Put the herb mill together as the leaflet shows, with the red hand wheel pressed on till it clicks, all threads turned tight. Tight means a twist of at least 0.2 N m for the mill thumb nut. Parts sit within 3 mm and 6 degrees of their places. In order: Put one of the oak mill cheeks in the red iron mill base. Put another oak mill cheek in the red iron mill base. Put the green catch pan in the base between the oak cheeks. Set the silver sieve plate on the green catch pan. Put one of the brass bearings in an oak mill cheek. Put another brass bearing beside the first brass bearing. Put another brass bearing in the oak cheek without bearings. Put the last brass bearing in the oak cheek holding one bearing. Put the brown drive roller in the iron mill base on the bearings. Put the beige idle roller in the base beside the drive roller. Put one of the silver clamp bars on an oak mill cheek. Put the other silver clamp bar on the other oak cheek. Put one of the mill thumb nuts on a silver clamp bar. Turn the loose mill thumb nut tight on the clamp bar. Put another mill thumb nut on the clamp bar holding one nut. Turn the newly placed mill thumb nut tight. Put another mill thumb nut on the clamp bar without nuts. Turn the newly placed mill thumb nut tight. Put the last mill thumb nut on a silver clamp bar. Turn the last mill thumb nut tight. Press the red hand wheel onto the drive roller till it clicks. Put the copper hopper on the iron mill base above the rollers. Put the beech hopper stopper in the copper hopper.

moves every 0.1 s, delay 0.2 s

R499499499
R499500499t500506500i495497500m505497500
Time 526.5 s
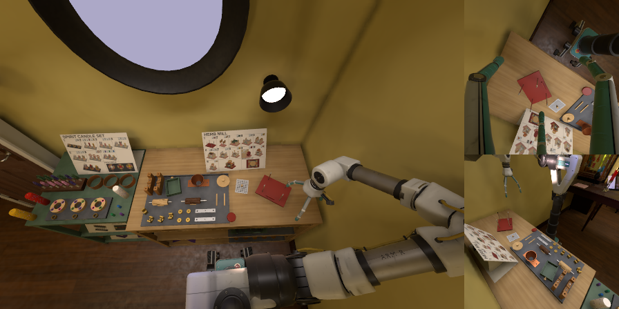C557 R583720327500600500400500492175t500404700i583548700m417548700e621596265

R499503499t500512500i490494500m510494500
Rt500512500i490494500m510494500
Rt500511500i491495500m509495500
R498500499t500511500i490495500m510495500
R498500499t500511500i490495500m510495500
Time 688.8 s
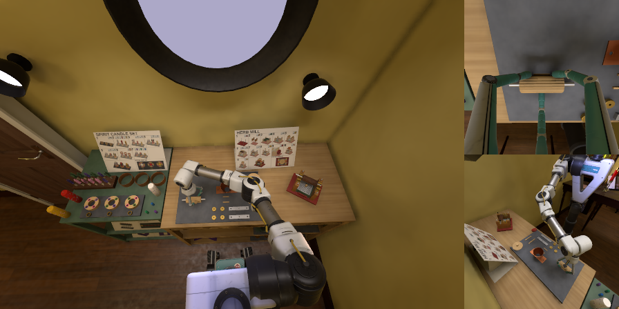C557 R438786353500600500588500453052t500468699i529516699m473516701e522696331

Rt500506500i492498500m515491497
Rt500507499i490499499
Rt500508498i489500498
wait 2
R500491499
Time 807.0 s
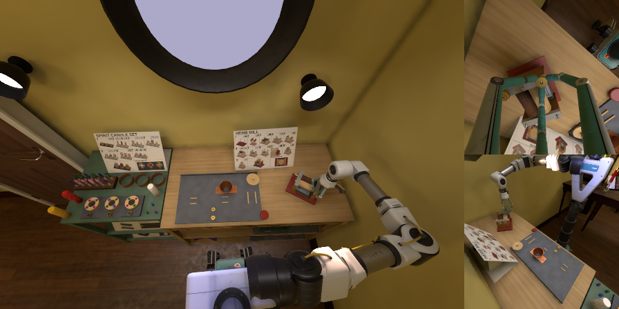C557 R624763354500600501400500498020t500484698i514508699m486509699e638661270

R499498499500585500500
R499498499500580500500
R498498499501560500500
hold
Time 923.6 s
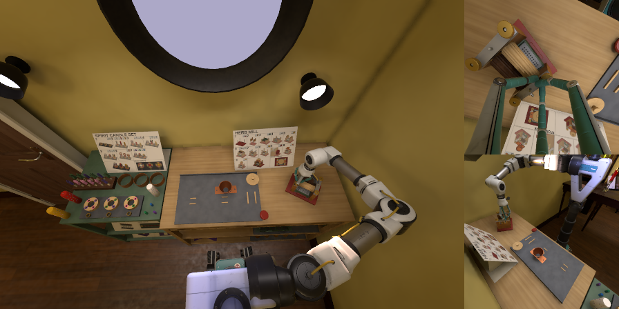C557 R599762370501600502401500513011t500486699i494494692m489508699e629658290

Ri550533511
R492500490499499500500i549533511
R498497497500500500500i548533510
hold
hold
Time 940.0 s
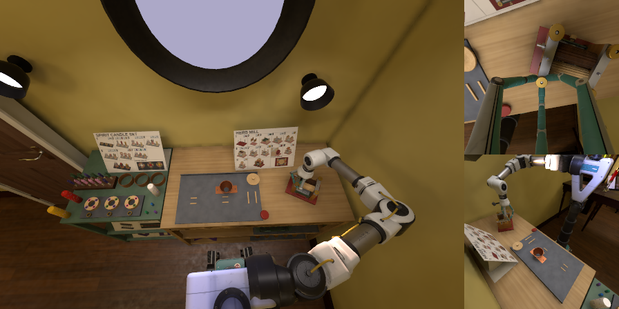C557 R597763367500600499576499434020t500484698i514508699m486508699e632660291

R499498499501509500500t500523492i468484485m531481485
R499498499501509500500t500526490i464482482m535478482
R499498499501509500500t500529488i460480479m538475479
R499498499500510500500t500530488i458480478m539474478
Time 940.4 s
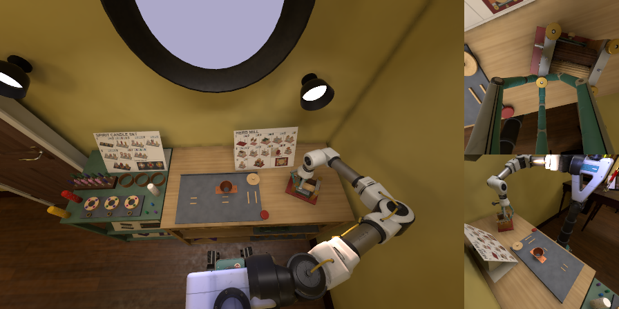C557 R597763367500600499570499429020t500484698i515507699m487509699e632660291

R499498499500510500500i457481478m538473478
R499498499500510500500t500529488i457482478m537473478
R499498499500510500500i457483479m535472479
R499498499500510500500
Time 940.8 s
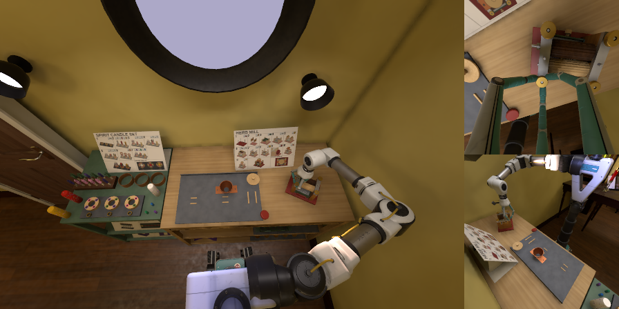C557 R597763367500600499563499422020t500484698i516506699m488511699e632660291

R500498499500509500500i456485478m534471479
R500498499500508500500
R499498499500506500500i455486478m533468479
R498497498500505500500
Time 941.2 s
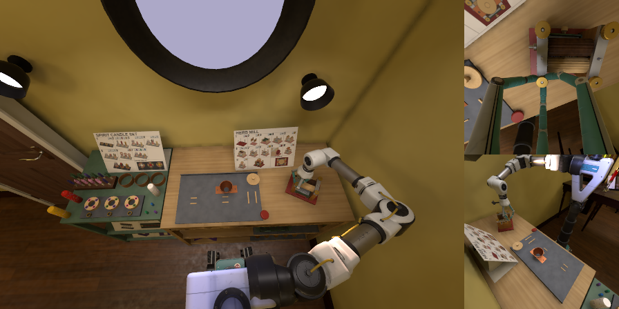C557 R597763367500600499556499417020t500484698i516505699m489511699e632660291

R498497498500504499500t500530488i455488479m534466478
R498498498500504499500
R498498498500504500500i454490479m533465478
R498498498501505500500
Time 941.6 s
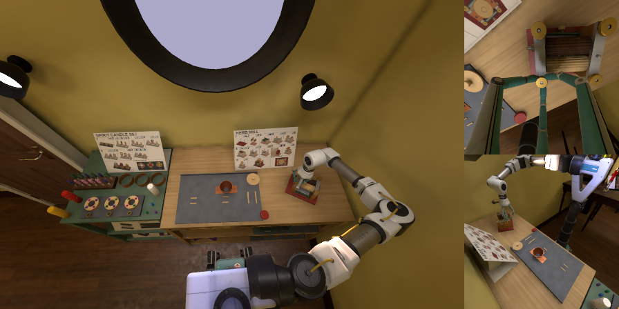C557 R597763367500600499551499414019t500484698i515505699m488512699e631660290

R498498498501507500500t500529488i455491479m532464478
R498498498500507500500i455492479m531464478
R498497498500506500500
R498497499500505500500i454494479m531462477
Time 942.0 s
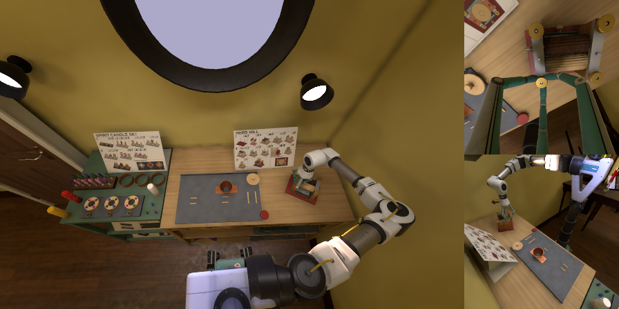C557 R597763367500600500547500412019t500484698i515505699m488512699e631660290

R498498498500504500500
R498498498500504500500
R498498498500504500500i454495479m532460477
R498497498500504500500
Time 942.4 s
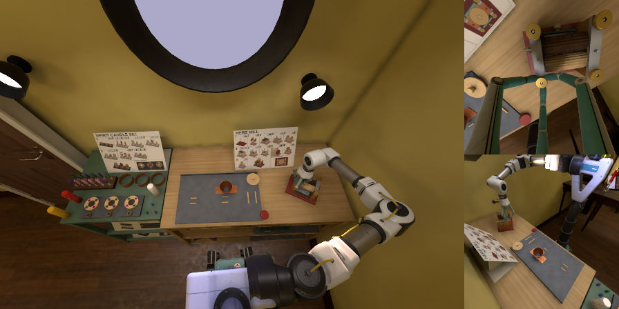C557 R597763367500600499543499410019t500484698i514505699m487512699e631660290

R498497498500504500500t501530488i453496479m531459476
R497498498500504500500
R497498498500504500500e500496501
R497498498500504500500e500498500
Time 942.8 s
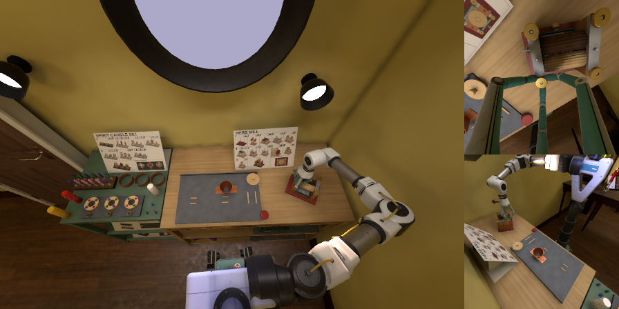C557 R597763367500600499540499408019t500484698i514506699m486511699e631660290

R499498498500499500500t501529488i454496480m532459476e500501500
Re500505499
Rt501529488i454497480
R498498498
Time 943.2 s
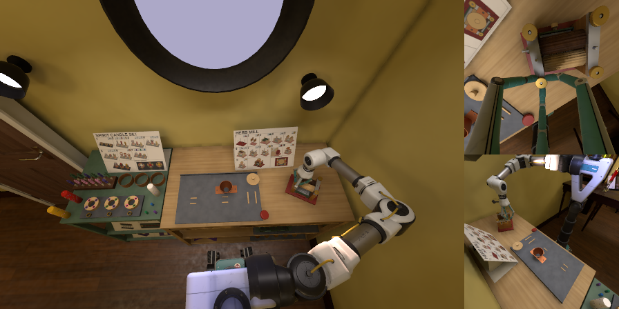C557 R597763367500600499538499408019t500484698i513506699m485510700e631659291

hold
Rt500520493i494492497m525479487
Rt500499501i530507514m494511505
Rt500490503i544507517m489526508
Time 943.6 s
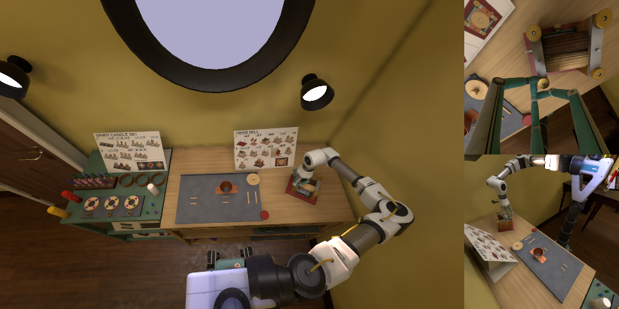C557 R597763368500600500540500408027t500489696i471506681m492482691e632660290

Rt500489502i533509511m489525507
Rt500492501i530508510m491516504
Rt500495500i524508508m496509501
Rt500498500i524507508
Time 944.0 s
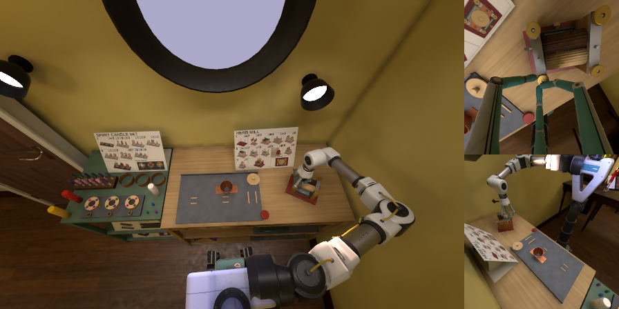C557 R598761368500600499539500408017t500480699i498506692m482506699e633660291

Ri528508509
Rt500501500i531509509
Ri534510510
Ri537511510
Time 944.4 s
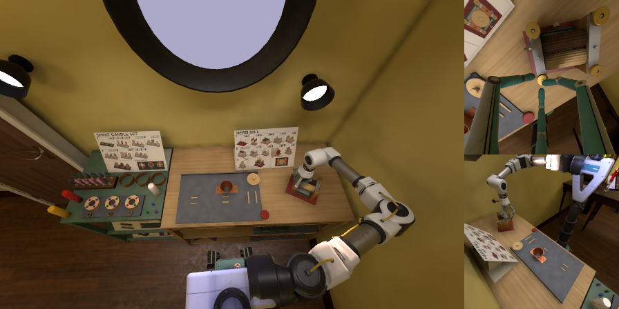C557 R598761368500600499539499408023t500477699i502507693m479512700e633660291

Ri540512510
Ri543513510
Ri545514510
Ri547514509
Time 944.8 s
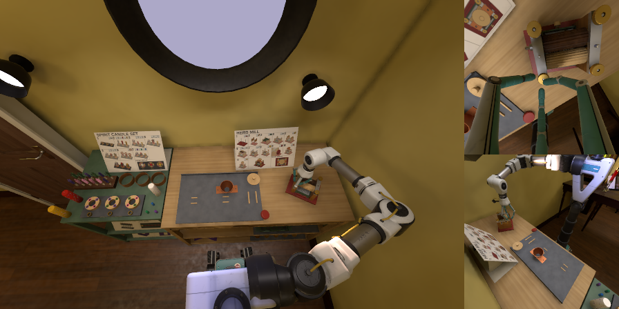C557 R598761368499600499539499408024t500478699i505507694m479512700e634660292

R507506499i548514509
R508503499i549515508
R506500499i541514506
R500487500t500499501i488497499
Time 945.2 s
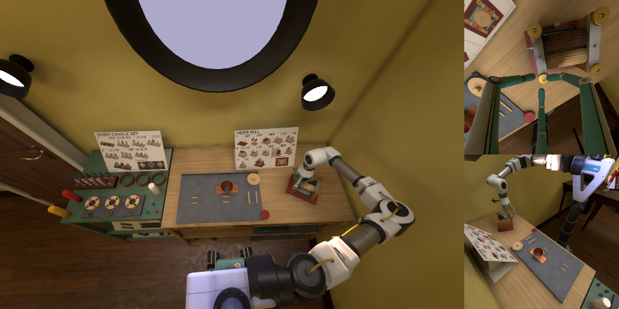C557 R599760368500600499539499408041t500478699i531514701m479512700e634660292

R497480498i470491498
R496483497i470491497
R497489498t500499500i484495497
hold
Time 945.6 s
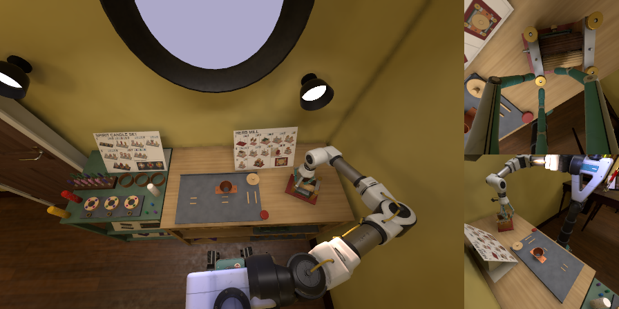C557 R598759367500600499539499408042t500477700i531516702m479512700e632660290

hold
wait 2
R499495499
R499492499
R499491499
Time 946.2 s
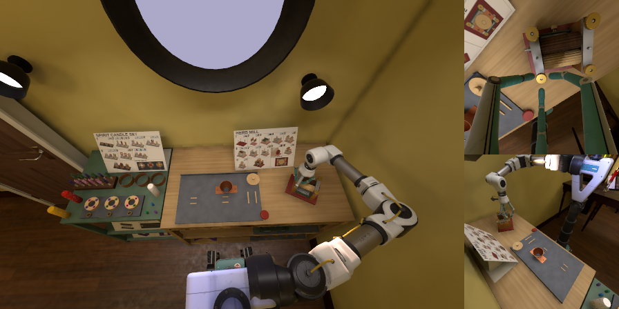C557 R598757367500600499539499408036t500476700i521512699m479512700e632659289

hold
hold
hold
hold
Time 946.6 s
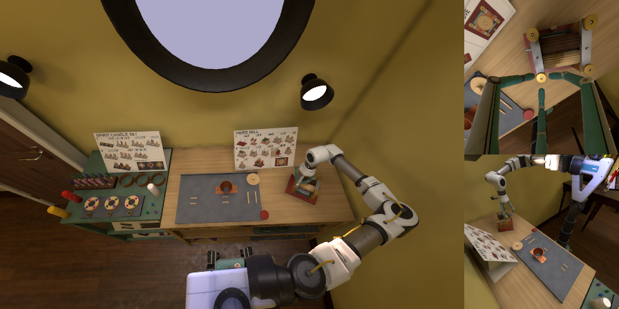C557 R598755367500600499539499408036t500476700i521512699m479512700e632659289

R497491498t500494500i504502500m495503500
R495485496500500499500t500489500i509505500m490506500
R486485489500500496500t500484500i514508500m486508500
R475493480499500493500t500483500i515509500m485509500
R462506470498501490500t500487500i512507500m488507500
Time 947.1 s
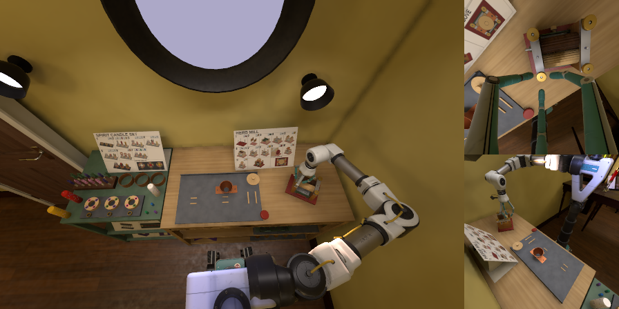C557 R597753367500600499539499408046t500470700i525514699m475515700e633658289

R452517463496501487500e489503522
R445526457496500484500t500497500e480507535
R441531454495500482500
R439533453495500481500
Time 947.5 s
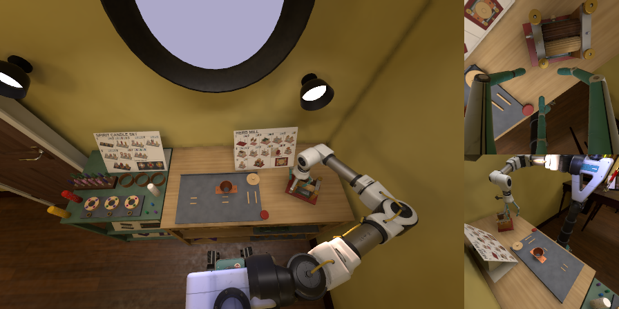C557 R589754360509600497538494408082t500453700i541523699m459524700e631658292

R439534452495500481500
R442532455496500482500
R446530457496500483500
R452526462497500485500
